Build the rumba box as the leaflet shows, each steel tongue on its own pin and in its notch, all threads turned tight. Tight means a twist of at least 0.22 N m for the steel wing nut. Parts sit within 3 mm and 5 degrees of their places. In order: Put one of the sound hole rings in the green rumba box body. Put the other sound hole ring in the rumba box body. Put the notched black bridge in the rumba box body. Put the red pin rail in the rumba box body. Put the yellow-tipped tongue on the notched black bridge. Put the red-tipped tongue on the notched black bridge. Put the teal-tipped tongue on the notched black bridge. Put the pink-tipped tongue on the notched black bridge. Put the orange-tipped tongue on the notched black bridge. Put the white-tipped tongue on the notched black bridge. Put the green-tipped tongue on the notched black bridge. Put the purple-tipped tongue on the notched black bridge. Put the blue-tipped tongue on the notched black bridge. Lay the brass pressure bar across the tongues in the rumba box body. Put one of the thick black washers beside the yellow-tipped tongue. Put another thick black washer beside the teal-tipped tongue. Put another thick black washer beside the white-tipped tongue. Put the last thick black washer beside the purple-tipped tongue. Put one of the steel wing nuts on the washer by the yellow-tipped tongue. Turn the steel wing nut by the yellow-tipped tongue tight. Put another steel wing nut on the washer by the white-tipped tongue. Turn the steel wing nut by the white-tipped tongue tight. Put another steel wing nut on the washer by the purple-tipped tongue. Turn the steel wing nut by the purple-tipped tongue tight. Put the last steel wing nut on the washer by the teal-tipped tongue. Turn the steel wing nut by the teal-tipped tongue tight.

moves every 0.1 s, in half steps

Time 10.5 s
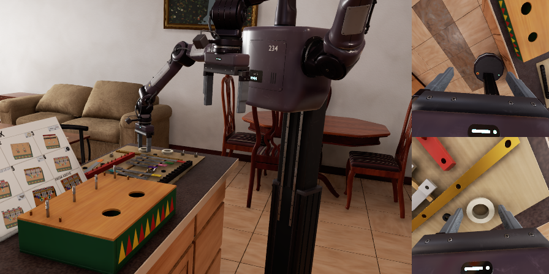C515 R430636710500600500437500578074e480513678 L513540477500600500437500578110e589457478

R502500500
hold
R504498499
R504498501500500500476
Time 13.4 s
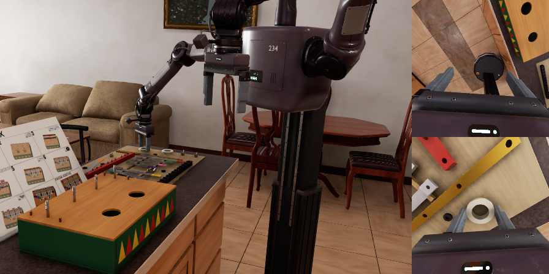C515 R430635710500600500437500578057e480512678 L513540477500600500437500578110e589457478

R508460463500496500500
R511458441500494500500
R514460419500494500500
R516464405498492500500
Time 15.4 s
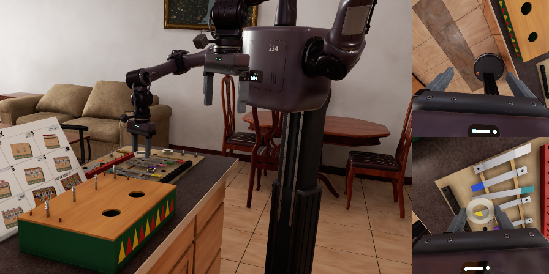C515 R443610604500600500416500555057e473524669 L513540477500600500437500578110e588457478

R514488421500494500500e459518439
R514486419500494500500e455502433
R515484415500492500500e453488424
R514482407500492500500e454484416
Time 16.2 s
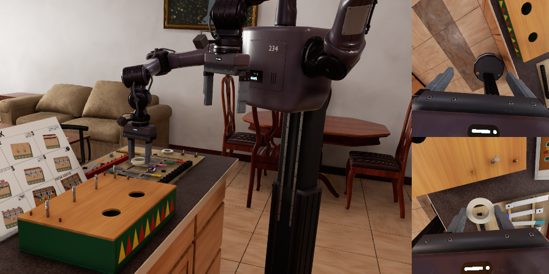C515 R448604565500600500411500545057e455521633 L513540477500600500437500578110e589457478

R518490392500492500500e487464387
R516496391498492500500e497462384
R516504393498492500500e508462380
R516516395500494502500e521464374
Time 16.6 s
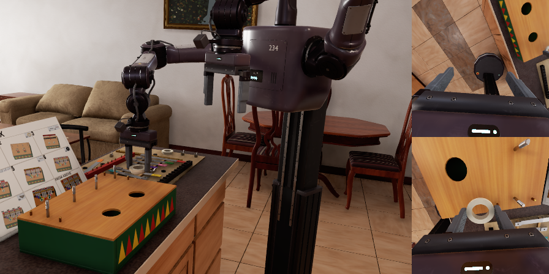C515 R451603541501600500408500539057e454513608 L513540477500600500437500578110e589457478

R516524395500496502500e535480376
R514522409e539500399
R512520431498498500500
R508512463
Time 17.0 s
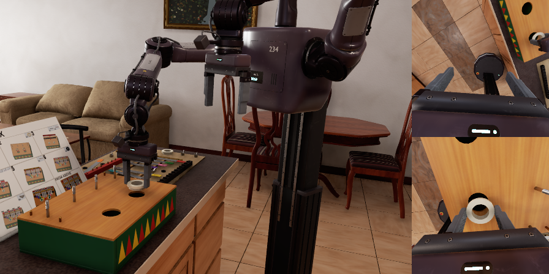C515 R454609518500600500407500536057e461512586 L514540476500600500437500578110e589457479

R503504490
hold
hold
hold
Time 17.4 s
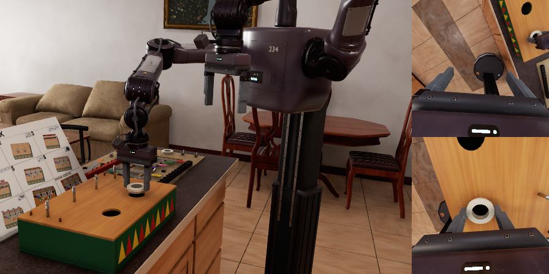C515 R454610516500600500407500536057e462512585 L514540477500600500437500578110e589457479

R502498502
hold
R499498504
hold
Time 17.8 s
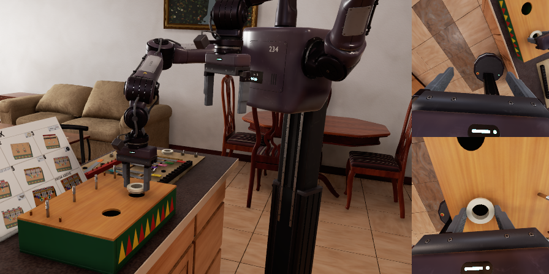C515 R454610516500600500407500536057e462512585 L513540476500600500437500578110e589457479

hold
hold
hold
R503508507
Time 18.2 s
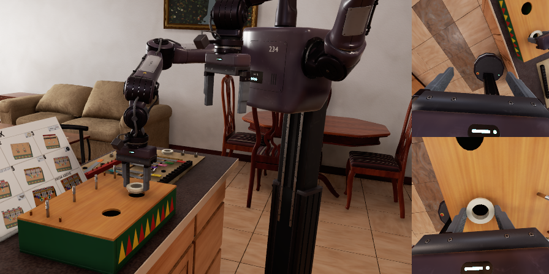C515 R454609516500600500407500536057e462512585 L513540477500600500437500578110e589457479

R502516510
R503518509
R501512504
R502510502
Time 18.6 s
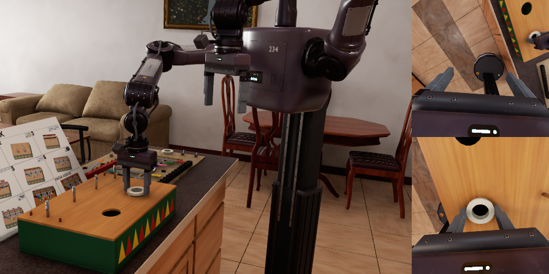C515 R454613517500600500407500536057e462514585 L513540477500600500437500578110e589457479

R502510502
R502506502
hold
hold
R502498502500500500511
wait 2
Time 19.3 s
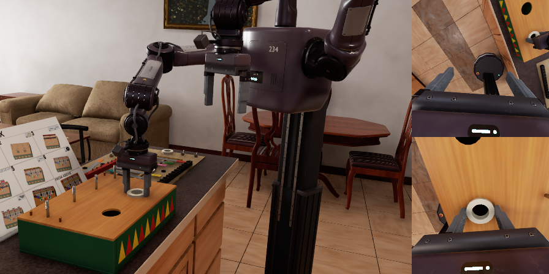C515 R454615517500600500407500536057e463515584 L513540477500600500437500578110e589457479

hold
hold
hold
hold
R501500504
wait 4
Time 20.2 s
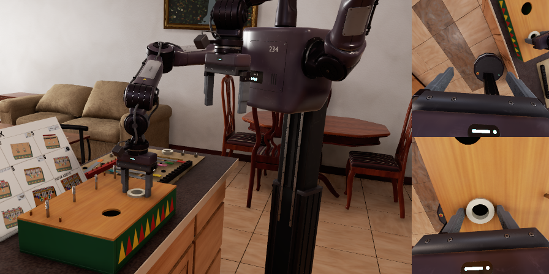C515 R454615517500600500407500536068e463515585 L514540476500600500437500578110e589457479

R501500504
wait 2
R502482510
R503462521
R503456547500498500500
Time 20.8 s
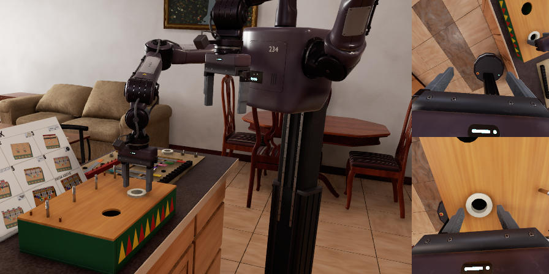C515 R454611519500600500407500536068e461513587 L513540476500600500437500578110e589457479

R502464579e469470570
R503474600500498500500e469478588
R504482610500496500506e473486597
R503492612500496500500e479492600
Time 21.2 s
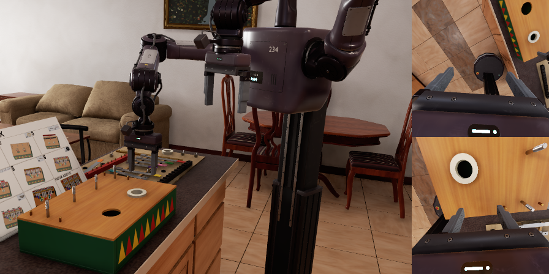C515 R455605538499600500406499534068e454508607 L514540477500600500437500578110e589457479

R504500610e487496599
R504506610500498498500e497502601
R504508608500496500500e505500600
R506510608e514502593
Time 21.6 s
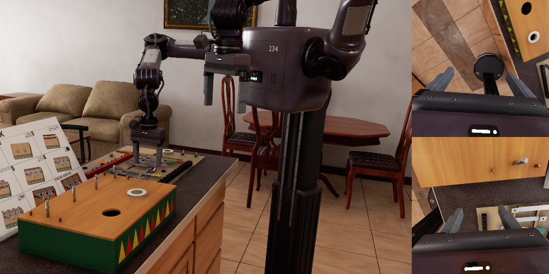C515 R455606565499600499405500532074e454507631 L513540477500600500437500578110e589457478

R506512610502498500500e520502596
R504512610500496498500
R504514608
R504514608500498500500
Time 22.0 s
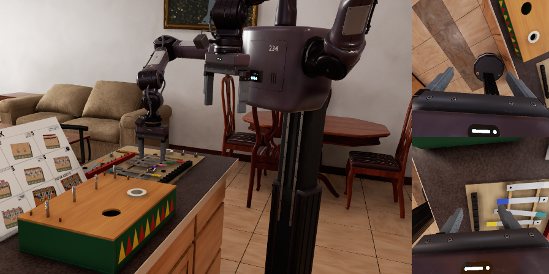C515 R456609589500600499405500530074e461508654 L513540477500600500437500578110e589457478

R506514608502498500500
R506514608502496500500
R506514608
R504512608500498500500
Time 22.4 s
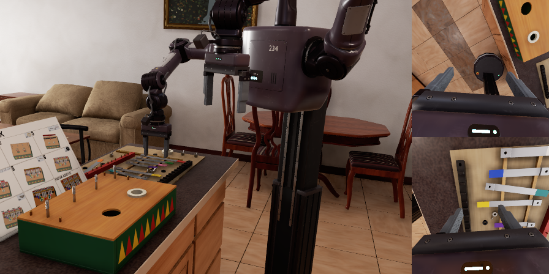C515 R457613614500600500404500528074e476510674 L513540477500600500437500578110e589457478

R504512608500498500500
R506512608500496502500e586506557
R506512606e586508547
R504512606502498500500e577502540
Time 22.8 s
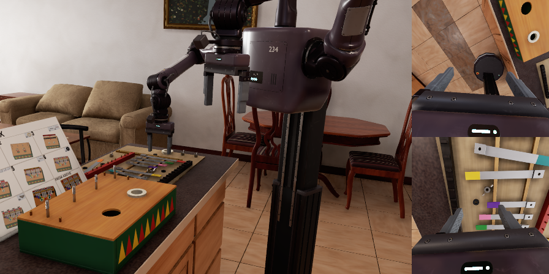C515 R457616638500600499403500526074e496511688 L513540477500600500437500578110e588458479

R504512608502498500500
R504514608500496500500
R504514608
R504512606e547496511
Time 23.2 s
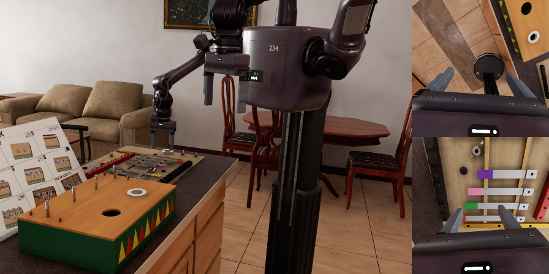C515 R458619659500600499403500524074e510509693 L513540477500600500437500578110e588457478

R506512606502496500500
R506512608
R504512608500498502500
R504514606500498502500e508496501
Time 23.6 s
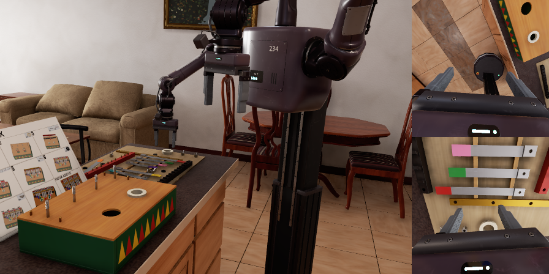C515 R458622686500600499402500521074e516507695 L513540477500600500437500578110e588457478

R504512606502496500500e502500502
R505512604e492500501
R506510594500498500500e486504498
R504504557
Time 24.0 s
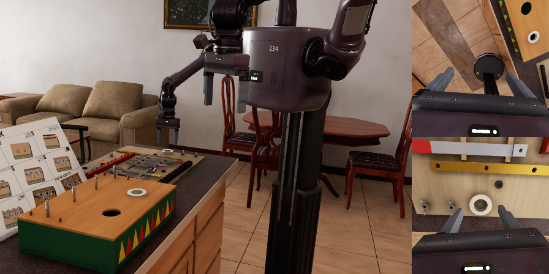C515 R459625707500600499402500519074e516507695 L513540477500600500437500578110e588457478

R502500516
hold
hold
hold
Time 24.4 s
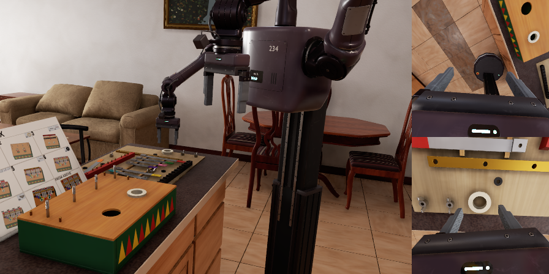C515 R459625707500600499402500519074e515507695 L513540477500600500437500578110e588457478

hold
R504498499
R505498497
hold
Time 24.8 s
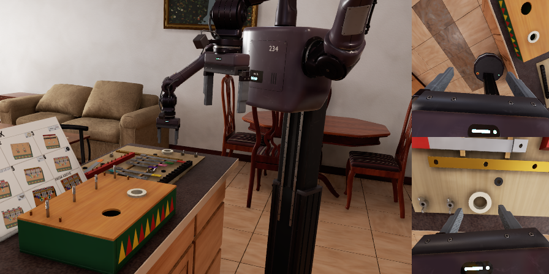C515 R459625707500600500402500519074e515507695 L513540477500600500437500578110e588457478

hold
R503516496
R503536496
R500542498
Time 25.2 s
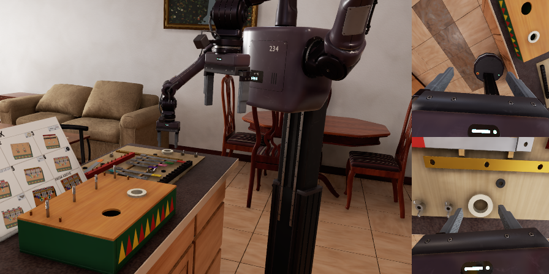C515 R459630707500600500402500519074e513509694 L513540477500600500437500578110e588457478

R500538498
R502526500
R504510501
R504502499
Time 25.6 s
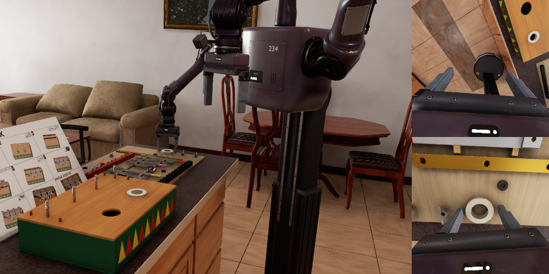C515 R459635707500600499402500519074e510511693 L513540477500600500437500578110e588457478

hold
hold
R504498501500500500476
hold
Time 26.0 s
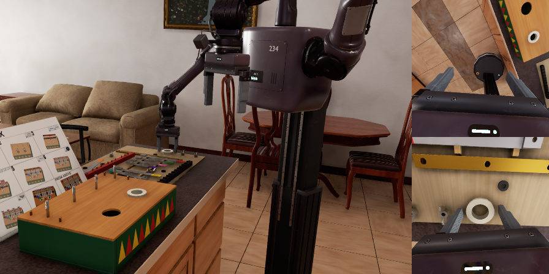C515 R459636706500600499402500519074e510512693 L513540477500600500437500578110e588457478

hold
hold
hold
hold
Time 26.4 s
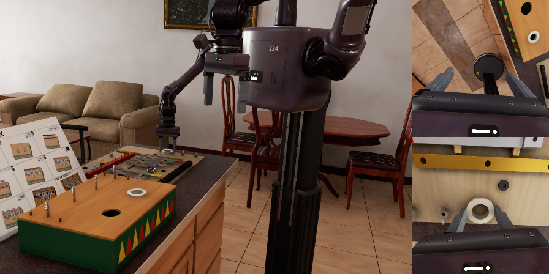C515 R459636707500600500402500519056e510511693 L513540477500600500437500578110e588457478

hold
hold
hold
R502498498500500500490
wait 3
R502498500
hold
hold
R503482492
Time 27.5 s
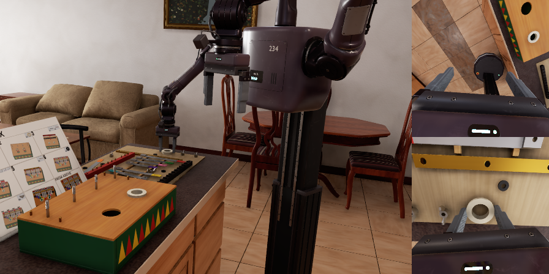C515 R459636706500600499402500519056e510512693 L513540477500600500437500578110e588457478

R503468480
R503464454
R501464427e521494505
R502466407
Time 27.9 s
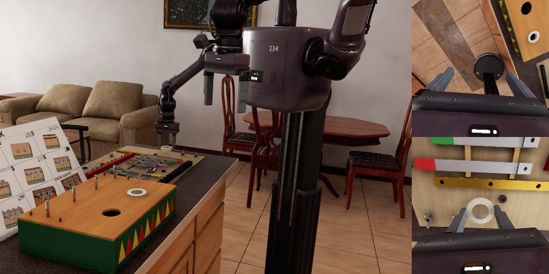C515 R459628694500600500402500520056e515509695 L513540477500600500437500578110e588457478

R501470397
R502476395500500500500
R500480395
R500482395e477514494
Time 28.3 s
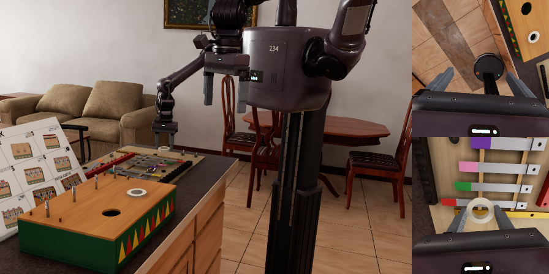C515 R459623671500600500402500519056e514508694 L513540477500600500437500578110e588457478

R500482393
R500482393
R502482395
R502480393
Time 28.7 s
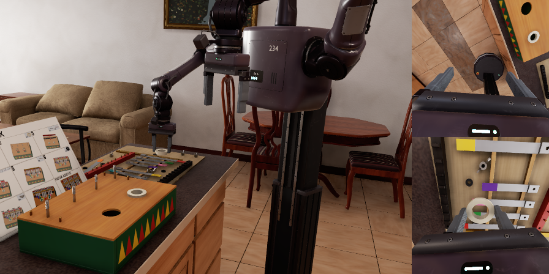C515 R458619647500600500402500520056e505510692 L513540477500600500437500578110e588457478

R500482393
R502482395
R502482395
R502482393
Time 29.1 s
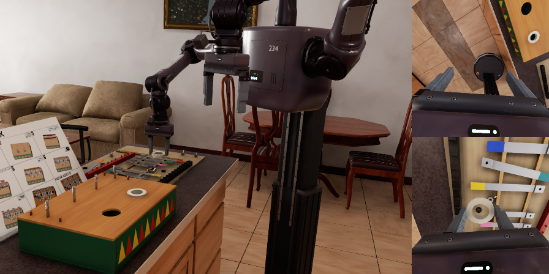C515 R457615624500600500402500519056e488510684 L513540477500600500437500578110e588457478

R502482393
R502480395
R500480395
R502482395e423486404
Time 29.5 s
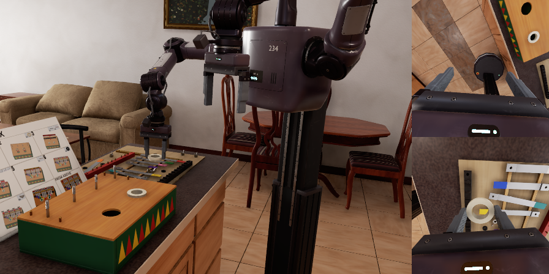C515 R457612603500600500402500519056e470510668 L513540477500600500437500578110e588457478

R502482393
R500480395
R502482395
R502482395
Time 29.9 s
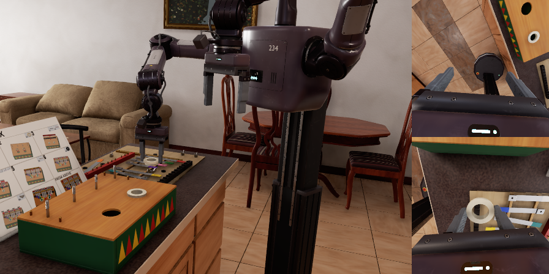C515 R456608577500600500402500520056e458507647 L513540477500600500437500578110e588457478

R502482395e472490389 Le493500503
R502482395
R500482393
R500488393
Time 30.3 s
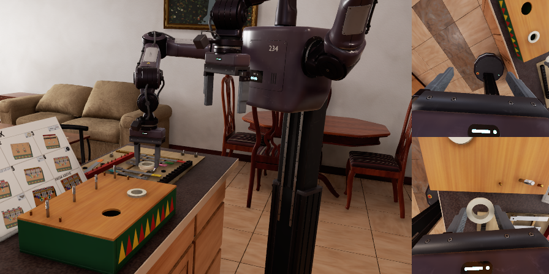C515 R456605553500600500402500520056e453506624 L513540477500600500437500578110e589457479

R502496395
R502504395
R499508399e522506394
R500512417e524508409
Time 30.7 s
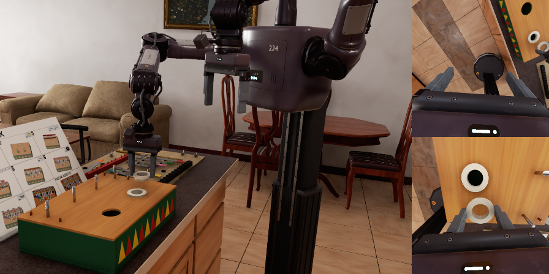C515 R456606532500600500402500520056e456507601 L513540477500600500437500578110e589457479

R501512439
R502508472
R501500496
hold
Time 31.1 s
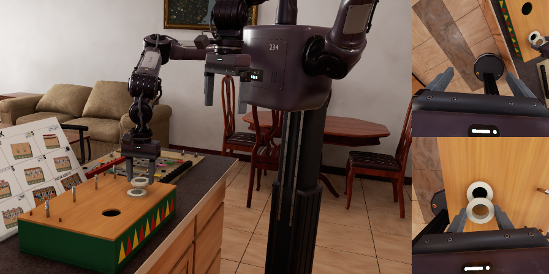C515 R456608524500600500402500519056e459509592 L514540476500600500437500578110e589456478

hold
hold
hold
hold
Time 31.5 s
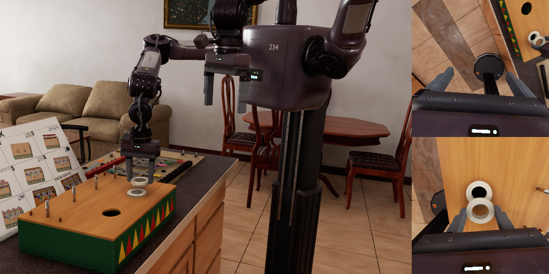C515 R455608524500600500402500519056e458509593 L513540477500600500437500578110e589456478

R499498504
R499498504
hold
hold
hold
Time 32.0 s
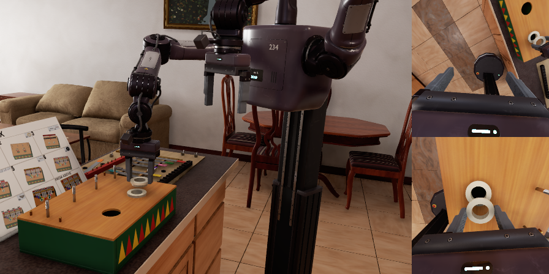C515 R455608524500600500402500519056e458509593 L513540477500600500437500578110e589456478

B502502500
B509506500
B519512500
R501502496502500500500 B528517500
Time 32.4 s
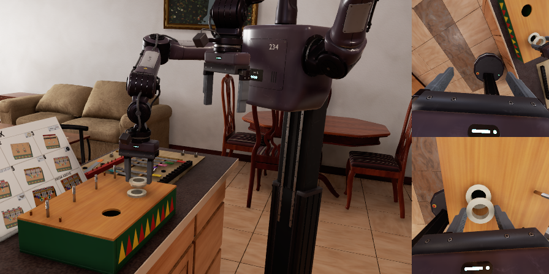C515 R455607522500600499402500519056e457509588 L513539475500600500437500578110e587456474

B534522500
B537524500
B538525500
R505494505 B536523501
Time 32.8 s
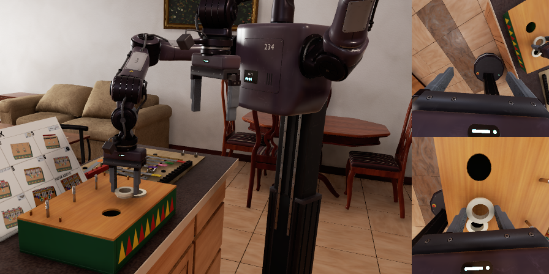C515 R447608501500600501402500519056e451509570 L505541453500600500437500578110e581456456

B531520501
B524515500
B515510499
hold
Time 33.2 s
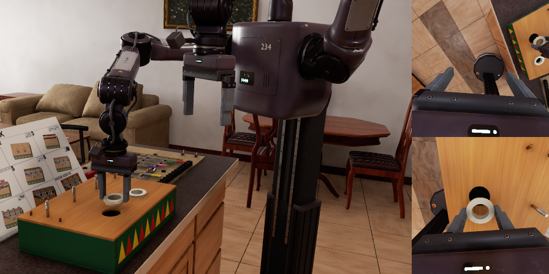C515 R444608489500600501402500519056e447508558 L502540441500600500437500578110e578456443

hold
hold
hold
hold
